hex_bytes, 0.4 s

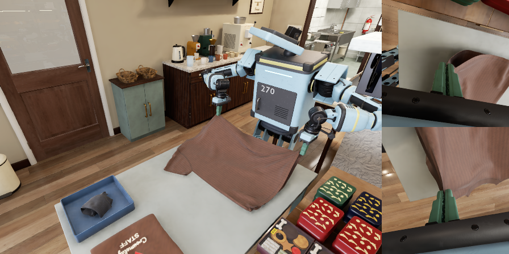R 193 666 1292, -6 100 -6, -75 -9 -65, 2. L 576 661 854, -7 100 -5, -76 -9 -65, 3. Base. Camera 1649, 0 51 86, 100 0 0

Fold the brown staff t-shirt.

7FE6C39439557F7801FD27F96C193F94C800802F44800800800
